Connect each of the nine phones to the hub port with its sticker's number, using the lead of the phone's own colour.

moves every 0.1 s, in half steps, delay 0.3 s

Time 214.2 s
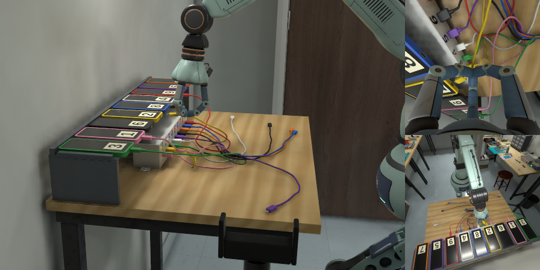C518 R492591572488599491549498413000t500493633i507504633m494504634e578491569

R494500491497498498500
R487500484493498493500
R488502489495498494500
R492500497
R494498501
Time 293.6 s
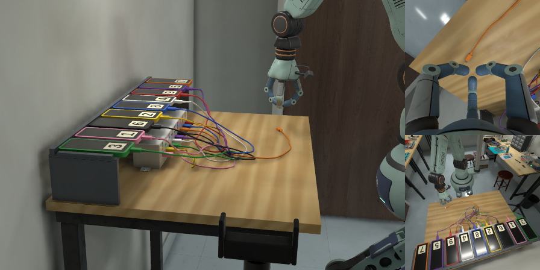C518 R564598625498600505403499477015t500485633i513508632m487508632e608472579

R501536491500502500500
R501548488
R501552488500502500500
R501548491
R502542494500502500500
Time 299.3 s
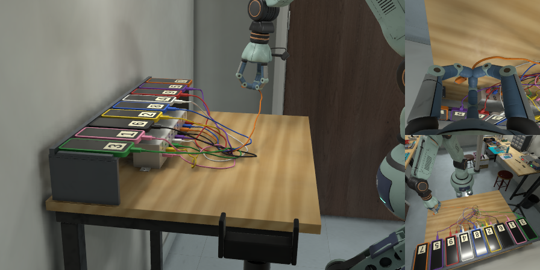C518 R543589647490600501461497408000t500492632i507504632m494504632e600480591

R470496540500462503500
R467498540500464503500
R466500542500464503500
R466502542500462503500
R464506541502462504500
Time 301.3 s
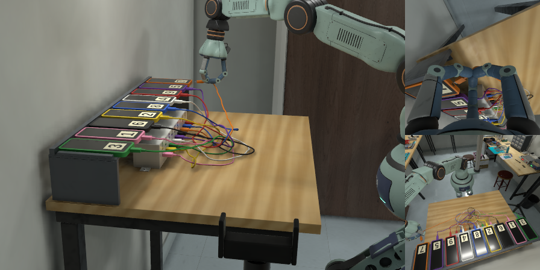C518 R509592678487599492546499411000t500492632i507504632m494504632e579528621

R487504494
R491500499
R493500503
R494500501
R494500501
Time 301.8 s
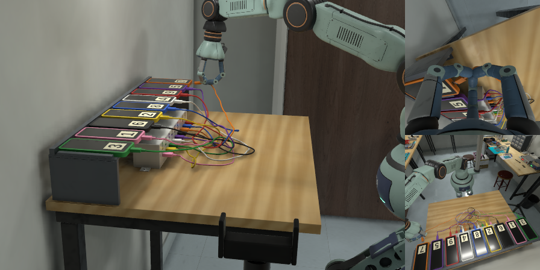C518 R506593676488599497549503413000t500492632i507504632m494504632e577526619

R494500501
R495500497499510502500
R496502492498518503500
R497500490498522503500
R497500490499522502500
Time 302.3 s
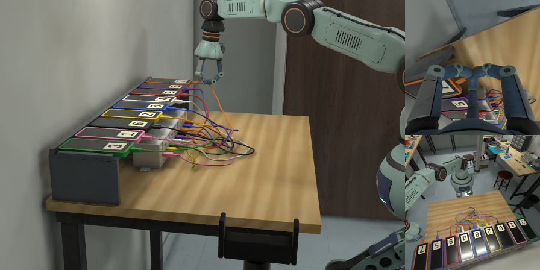C518 R505593677488599497548503412000t500492632i507504632m494504632e576530620

R495500489499524502500
R493500490496524502500
R493500490496522502500
R493502490498520503500
R493500493499514502500
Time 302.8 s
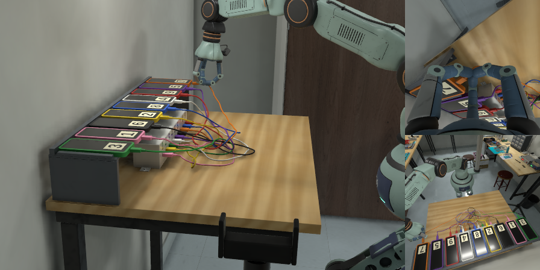C518 R504593674485599498528502404000t500492632i507504632m494504632e577523617

hold
Rm520487480
hold
hold
hold
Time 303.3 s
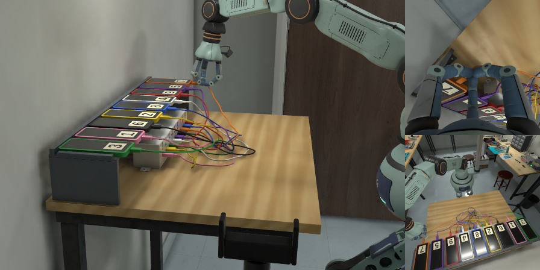C518 R504593673484599498515500401000t500492632i507504632m494505632e578520616

hold
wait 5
R493500500
R490500497
R487500498
R487500501
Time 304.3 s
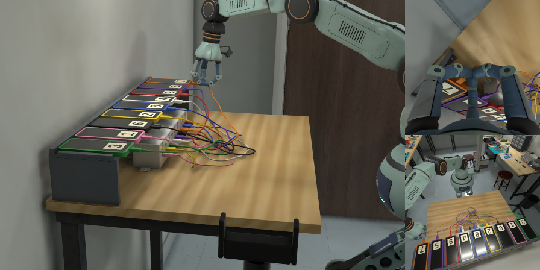C518 R504593673484599498515500401000t500492632i507504632m494504632e577520616

hold
Rt500515488
hold
hold
R496500499t500513489i482489483m518488482
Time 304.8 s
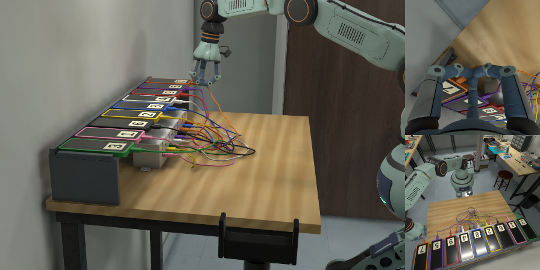C518 R503593673484599498515500401000t500493632i507505632m494505632e577522616

R498500499t500505494i491494491m509493490
R501500498t500496499i502501498m497500498
Rt500492500i506503500m493503500
R502498501t500492502i507504502m492504501
R503494500t500494502i507504502
R506486499t500498501i503502501m497501501
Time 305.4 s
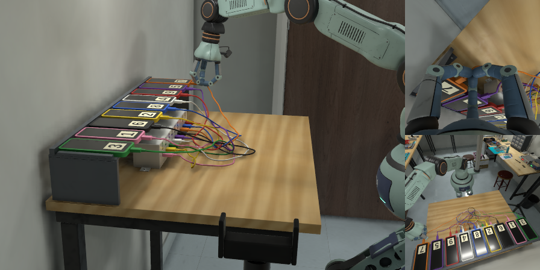C518 R503593672484599498515500401002t500490631i507504631m493505631e577520616

R507478500i501500500
R510476500t500501500
R513474499i499499500
R517470497m501500500
R520468497
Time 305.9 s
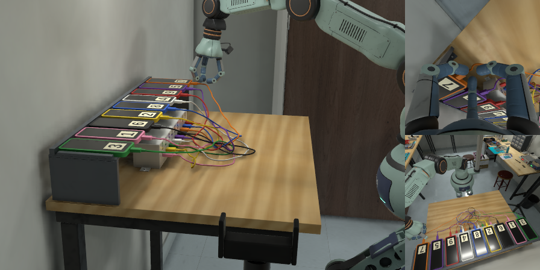C518 R504589672484599498516500401017t500484633i514508633m486508633e578518615

R528458495
R536452494
R542450493
R542450493
R539452493
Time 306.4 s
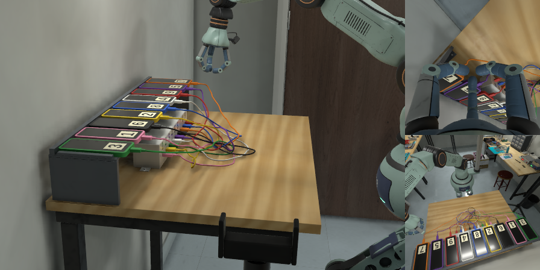C518 R510580671484599498516501401015t500485633i513507633m487508633e582510613

R536460494
R521476495
R507492497
hold
hold
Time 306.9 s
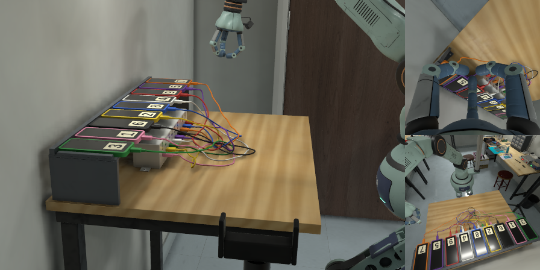C518 R521567670483599498515501401015t500485633i513507633m487508633e590497608

R522486486500500497500t500494500i505503500m495503500
R542472471500500493500t500483501i515509501m484509501
R554464462503500490500t500480507i525515514m475515514
R556464459501500488500t500470513i528516514m473515513
R555464460501500488500m480511510
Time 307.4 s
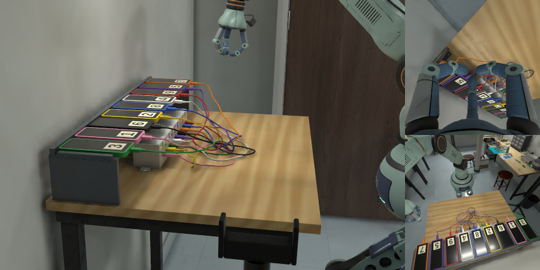C518 R524565668485599498516500401020t500482633i515509633m485509633e591494606

R553466464501500488500
R545470468501500488500t500495502
R536476474500500490500t500498500
R529482479
R523486485501500496500
